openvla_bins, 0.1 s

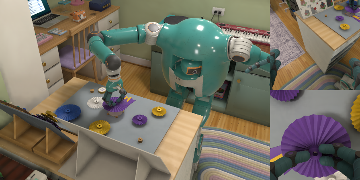R -99 67 1377, 0 82 58, -81 34 -47, 14, tips 0 -17 129, 12 14 131, -12 15 131. L 561 -57 1226, -69 72 7, -41 -46 79, 126, tips 0 75 145, 12 -74 147, -12 -74 147. Base. Camera 1747, 0 -82 -58

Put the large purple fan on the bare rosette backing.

128 129 129 128 128 128 0 128 128 128 128 128 128 128 128 128 128 128 128 128 128 128 255 128 128 128 128 128 128 128 128 128 128 128 128
